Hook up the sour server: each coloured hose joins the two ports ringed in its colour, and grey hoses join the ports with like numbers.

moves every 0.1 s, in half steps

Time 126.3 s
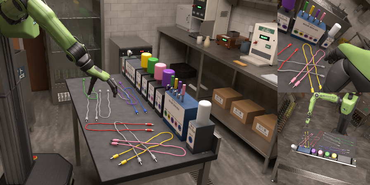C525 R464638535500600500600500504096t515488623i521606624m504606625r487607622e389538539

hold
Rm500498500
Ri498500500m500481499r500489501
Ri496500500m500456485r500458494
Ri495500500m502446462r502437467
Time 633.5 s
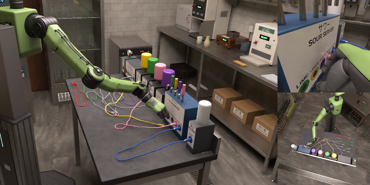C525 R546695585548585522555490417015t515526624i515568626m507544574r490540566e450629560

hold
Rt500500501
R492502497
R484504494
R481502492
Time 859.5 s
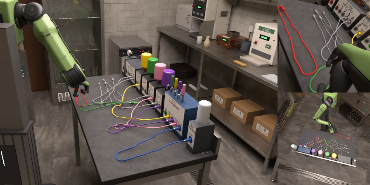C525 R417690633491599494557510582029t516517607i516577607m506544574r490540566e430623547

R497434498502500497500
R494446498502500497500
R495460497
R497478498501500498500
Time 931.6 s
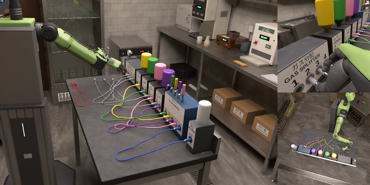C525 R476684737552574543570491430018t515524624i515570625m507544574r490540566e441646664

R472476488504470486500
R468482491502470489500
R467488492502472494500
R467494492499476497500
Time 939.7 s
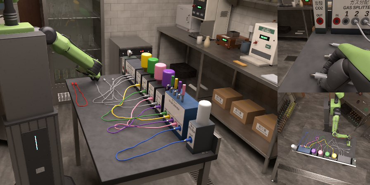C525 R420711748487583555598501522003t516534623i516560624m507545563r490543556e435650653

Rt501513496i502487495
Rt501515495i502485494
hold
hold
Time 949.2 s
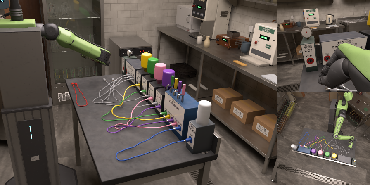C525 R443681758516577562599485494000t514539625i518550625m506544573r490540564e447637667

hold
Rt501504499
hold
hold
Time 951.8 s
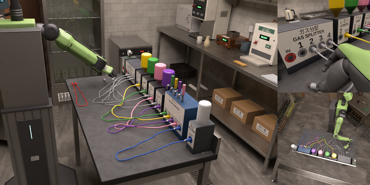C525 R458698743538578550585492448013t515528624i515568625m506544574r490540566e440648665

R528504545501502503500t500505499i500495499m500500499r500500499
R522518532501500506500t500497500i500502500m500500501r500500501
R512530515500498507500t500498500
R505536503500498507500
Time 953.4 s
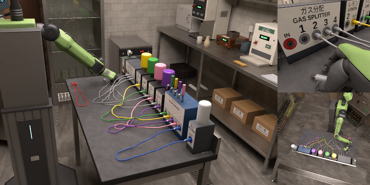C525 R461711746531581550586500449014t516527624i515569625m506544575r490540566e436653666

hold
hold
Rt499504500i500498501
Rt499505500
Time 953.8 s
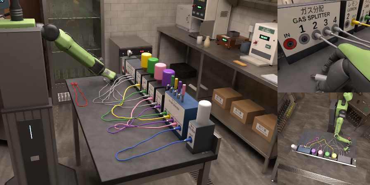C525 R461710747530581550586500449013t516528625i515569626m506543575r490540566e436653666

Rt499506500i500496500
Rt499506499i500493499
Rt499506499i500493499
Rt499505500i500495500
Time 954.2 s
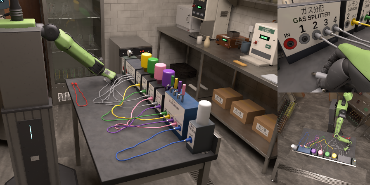C525 R461711747530581550586500449004t516534625i515563626m506543575r490540566e436653666

Rt499502499i500498499
Rt500509497i502491497m500500498r500500498
Rt501516494i503484494m500500497r500500497
Rt499510497i501490497m500500497r500500497
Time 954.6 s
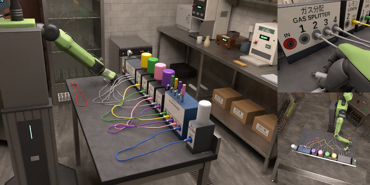C525 R461711747530581550586500449002t517535624i516561625m506544573r490540565e436653666

Rt499507498i500493498m500500497r500500497
Rm500500497r500500497
Rm500500497r500500497
Ri501492498m500500497r500500497
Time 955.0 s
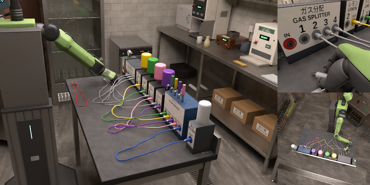C525 R461711747531581550586500448003t516535624i515561625m506544569r490540560e436653666

hold
Rm500500497r500501497
hold
Rm500500497r500501498
hold
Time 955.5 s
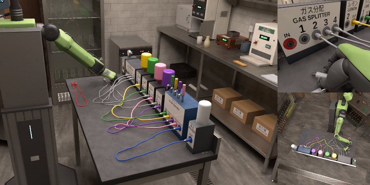C525 R461711747531581550586500448003t516535624i515561625m507544564r490542557e436653666

Rm500501498r500501499
hold
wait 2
R497478501501500496500
R493452500501500491500t500508497i502491497m500500499r500501500
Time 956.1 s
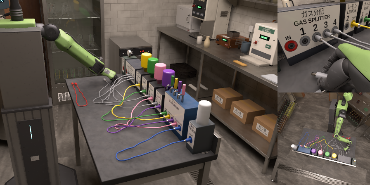C525 R461707747532580550586498449003t515535624i515561625m507545563r490543556e436652666

R489434498502500489500
R488422497502500487500i501491497
R484418494504500486500t501510497i501491497
R481422492506498487500t501512496i501489496
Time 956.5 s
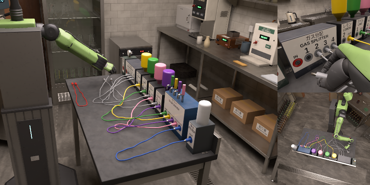C525 R458691746540575553585491449003t515535624i516561625m507545562r490543556e441646667

R481430490506498487500t502514495i502487495
R482442491504498491500t502516494i503485494
R489468495502498494500t502518494i503483494
Rt502515495i503485495
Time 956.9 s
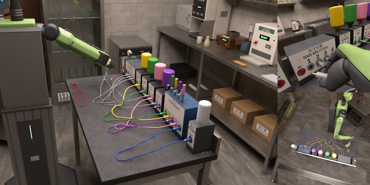C525 R455681744543571555586487450002t516536624i516561625m507545562r490543556e445641667

Rt501509497i501491497r500500499
Rt501507498
Ri500491497
hold
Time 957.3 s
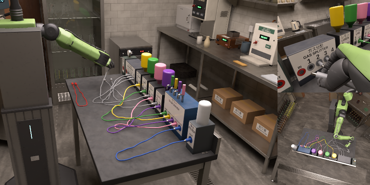C525 R455681744543571555585487450003t516535624i515561625m507545562r490543555e445640667

hold
B499500499
B493500489
B483500472
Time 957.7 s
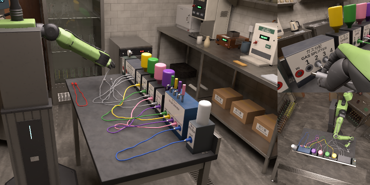C525 R457681741544572554584487448003t516535624i515561625m507545562r490543555e446640665

R503498492 B472501454
B466502443
B466502442
B471502453
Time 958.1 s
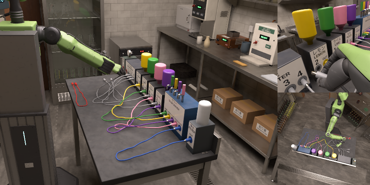C525 R480681705552571547575487435003t517535624i515561625m507545562r490543555e456640636

B481501470
hold
R497500508
hold
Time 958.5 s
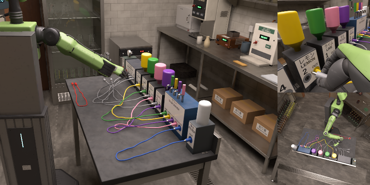C525 R484681699554571545573487433003t517535624i515561625m507545562r490543555e458640625

R499500502
hold
hold
hold
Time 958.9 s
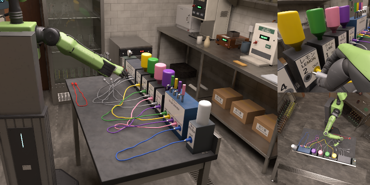C525 R484681699554571545573487433003t517535624i515561625m507545562r490543555e458640625

hold
hold
hold
R511508498502508501500i501492498
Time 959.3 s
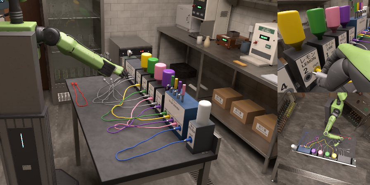C525 R484681699554571544572487432003t517535624i515561625m507545562r490543555e458640625

R524520499502518504500
R532532502503526507500
R534538506502530511500
R527540513498528513500t500509497i502491497r500500501
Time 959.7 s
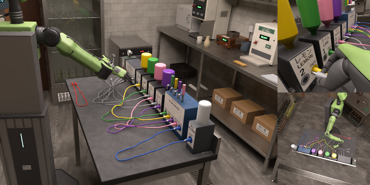C525 R491688699557574534558492419003t517535624i515561625m507545562r490543555e453647630

R517540518496524517500t500511497i502489497
R507534519496516517500t500513496i502487496
R500524519496510514500t500515495i502485495
R498512511t501517494i503483494
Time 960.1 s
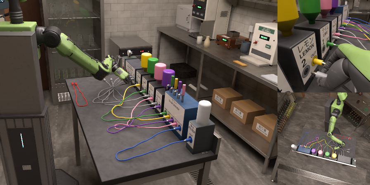C525 R492695703552582525549496413003t517535624i515561625m507545562r490543556e447652640

Rt500510497i502489497
R498500499500500500500t499508497i501491497
Rt499507498i500492498
R502498501
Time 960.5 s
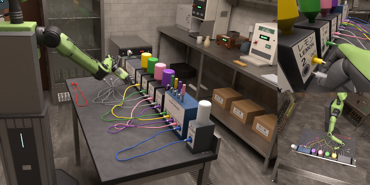C525 R492695703552582525549496413003t517535624i515561625m507545562r490543556e446652641

R509498504
R516498506i501492497
R516498506
R513500506
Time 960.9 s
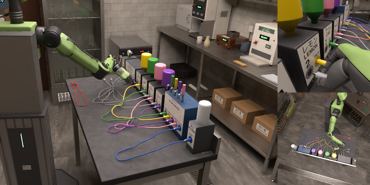C525 R495695704551582525549496413003t516534624i515561625m507545562r490543556e447651642

R511500505
R509498504503500499500
R506498502
R502500501500500500500
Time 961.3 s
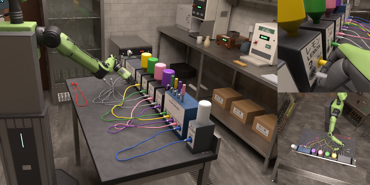C525 R497695704552582526549497413003t516535624i515561625m507545562r490543556e447651643

hold
hold
R503500502500502500500t501511497i502489497
R507500504502502501500t501512496
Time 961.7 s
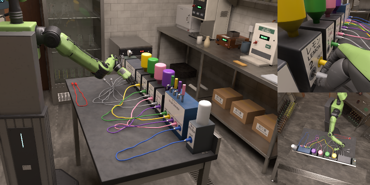C525 R497695705552582525548497412003t516535624i515561625m507545562r490543556e447651643

R508502506502502501500t501513496i502487496
R508502506502504501500t502515494i503484494
R510502507504504501500t503518494i503481493
R512502508t504520492i504479491
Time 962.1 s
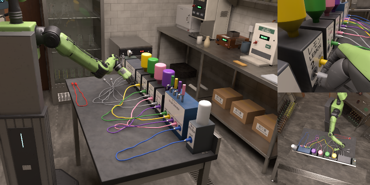C525 R498696705552582525546499411002t514536624i515561625m507545562r490543556e446651645

R513500509t505523491i505476490
R512502508t504525489i505474488
R508500506
R508500506
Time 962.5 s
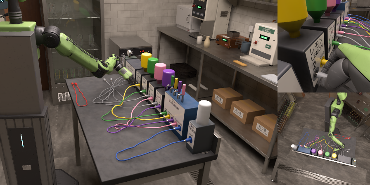C525 R499696706552582526546499411002t515536624i515561625m507545562r490543556e446650646

hold
hold
R505500503t502513496i502486496
R502502504t500499500i500499500
R501502503t500498500i500501500
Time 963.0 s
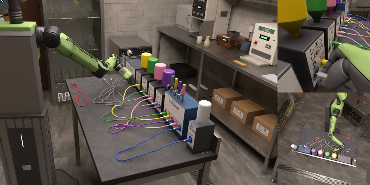C525 R499696706552582526546499411003t515536624i515562625m507545562r490543556e446650646

R497500501500498500500t500497500i500502500
R486500493497494498500t500497500i500502500
R473498487494488498500
R472498484492486497500i500501499
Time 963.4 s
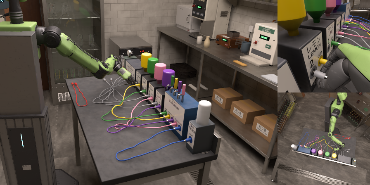C525 R496696705551582527550497413008t514532624i515565626m507545562r490543556e447651642

R480500487494488498500t500497500i500500499m500499505r500498504
R490502493t501496501m500499506r500499505
R498502499500498500500i500500501m500499509r500499505
R499500502500498500500m500500506r500499505
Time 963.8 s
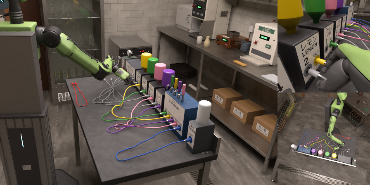C525 R494696703550582527555494417011t515529624i515566625m507543569r490542561e448651639

Rm500500505r500499504
Rt500505500i500496500r500499504
Rt500506500i501494500
R500500500t500506500i501494500
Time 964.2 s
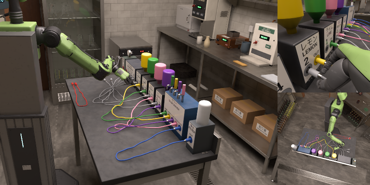C525 R493696703550582527555494417006t515532625i516562626m507543573r490540566e448651639

Rt500505500i501494500
Rt500505500i500494500
Rt499505500i500493500
Rt499506499i500495499
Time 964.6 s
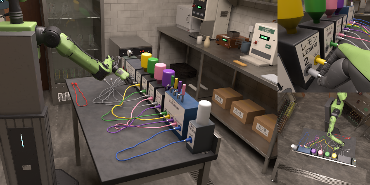C525 R493696703550582527555494417000t515536625i516557627m507543574r490540566e448651639

Rt500504499i501496499
Rt501515495i503483494m500500499r500500499
Rt503526489i505472488m500500497r500500497
Rt504533484i507464482
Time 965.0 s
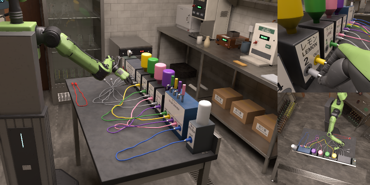C525 R493696703550582527555494417000t515538625i516556627m507544572r490541564e448651639

Rm500500497r500500497
R502500501m500500497r500500497
R503500502m500500497r500500497
R507498504m500500497r500500497
R510498507m500500497r500501497
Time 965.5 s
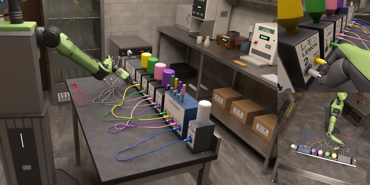C525 R493696703550582527555494417000t515538625i516555627m507544567r490541560e448651639

R515498510m500500497
R522500514503500499500m500500497r500501498
R526502515m500501498r500501498
R529502514503498499500m500501498
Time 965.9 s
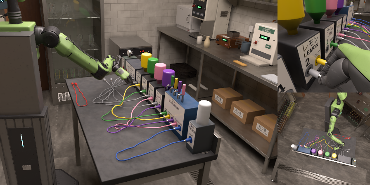C525 R494695704550582527554495416000t514538625i516556627m507544564r490542557e447651641

R531500515r500501499
R526500512500498500500
hold
hold
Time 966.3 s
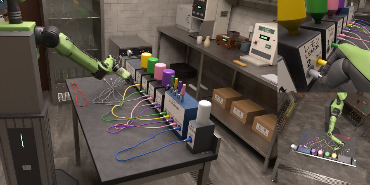C525 R495695704550583526554494416000t513538624i516556627m507545563r490543556e447651641

R516500508
R510500507t505522491i505476489m500500503r500499502
R503502502501498498500t503502498i501497497m500498507r500498506
R497500501t502488500i499511499m499500508r500498508
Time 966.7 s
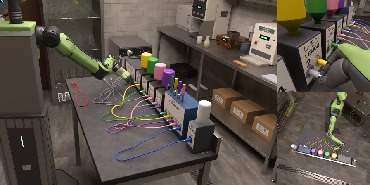C525 R495695704550582527554494416000t513538624i516557626m507544566r490542559e448651640

R492498497t502485500i499513499m500500505r500498507
R489494495499498497500t500486500i499514499m500500502r500499504
R488480492503492492500t500494500i500506500m500500502r500500502
R487462494506486487500t500499500i500501500m500500502
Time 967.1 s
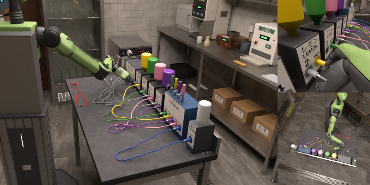C525 R493693703552580529557493418019t515523624i515571625m507544572r490540566e449650637

R482456495508480484500m500500502
R474456500510472485500m500500502
R468466505508466488500i500499500
R467476510503464492500
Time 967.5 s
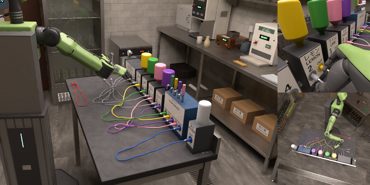C525 R488684703552572545571492430018t515524624i515570625m507544574r490540566e456644628

R471488515501464496500
R475496519498464499500
R477500523498464499500
R479500524497462498500
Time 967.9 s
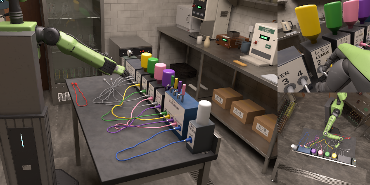C525 R482682708540572557587489453018t515524624i515570625m507544574r490540566e460636624

R479500524497462498500
R476500525497462498500
R475502524496462499500
R473504523494464501500
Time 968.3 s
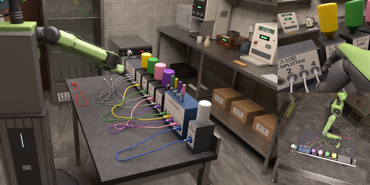C525 R476682714523573564597487480018t515524624i515570625m507544574r490540566e465627623

R471506522494464501500
R468508520493466503500
R467508514493470503500
R472508510493474503500
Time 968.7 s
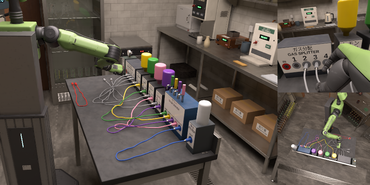C525 R469684718506576565599488506018t515524624i515570625m507544574r490540566e468618625

R485506504
R494502501499496502500
hold
hold
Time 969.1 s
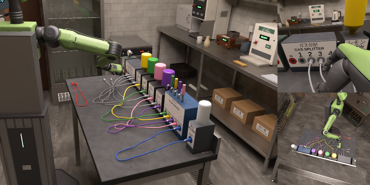C525 R467684718501577564599489513018t515524624i515570625m507544574r490540566e468615627

B501500501
R500500500 B510500507
B524500516
R497502508498500499500 B535500518
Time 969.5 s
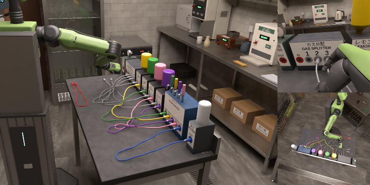C525 R462684726498577564598489516018t515524624i515570625m507544574r490540566e466615636

B535500514
B524500509
hold
R504494483
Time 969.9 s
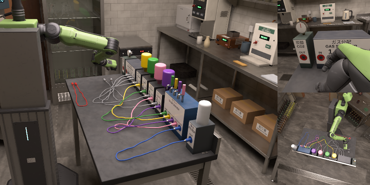C525 R455685744497578563597488520018t515524624i515570625m507544574r490540566e463616650

hold
hold
hold
R498502506
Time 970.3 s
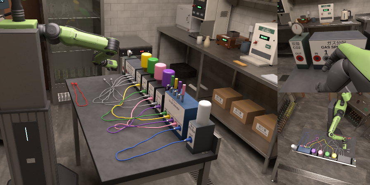C525 R456685741497577563597489519018t515524624i515570625m507544574r490540566e463615650

hold
hold
hold
hold
